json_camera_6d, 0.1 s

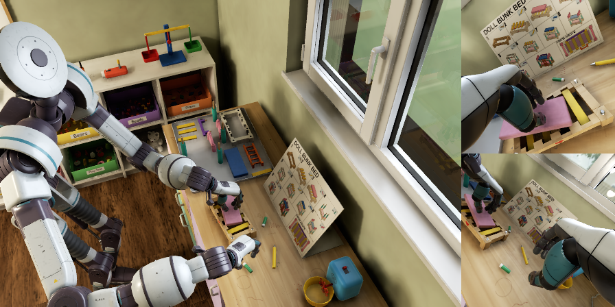R 51 376 1531, 16 59 79, 65 -67 36, 40, tips 22 27 153, 34 88 154, 9 88 154. L -1 226 1827, 4 70 72, -89 35 -28, 19, tips 21 -38 153, 34 -77 155, 9 -78 154. Base. Camera 1564, -5 -70 -71
{"right": {"position": [0.051, 0.376, 1.531], "rotation": [-0.740, -0.457, 0.494, 0.653, -0.665, 0.362], "gripper": 0.040, "thumb": [0.022, 0.027, 0.153], "index": [0.034, 0.088, 0.154], "middle": [0.009, 0.088, 0.154]}, "left": {"position": [-0.001, 0.226, 1.827], "rotation": [0.444, 0.630, -0.638, -0.895, 0.346, -0.282], "gripper": 0.019, "thumb": [0.021, -0.038, 0.153], "index": [0.034, -0.077, 0.155], "middle": [0.009, -0.078, 0.154]}, "base": [0.000, 0.000, 0.000]}

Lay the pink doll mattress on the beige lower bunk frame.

{"right": {"position": [0.051, 0.376, 1.531], "rotation": [-0.740, -0.457, 0.494, 0.653, -0.665, 0.362], "gripper": 0.040, "thumb": [0.021, 0.027, 0.153], "index": [0.034, 0.088, 0.154], "middle": [0.009, 0.088, 0.154]}, "left": {"position": [0.000, 0.217, 1.828], "rotation": [0.413, 0.656, -0.632, -0.911, 0.296, -0.287], "gripper": 0.038, "thumb": [0.021, -0.027, 0.153], "index": [0.034, -0.089, 0.155], "middle": [0.009, -0.089, 0.154]}, "base": [0.000, 0.000, 0.000]}
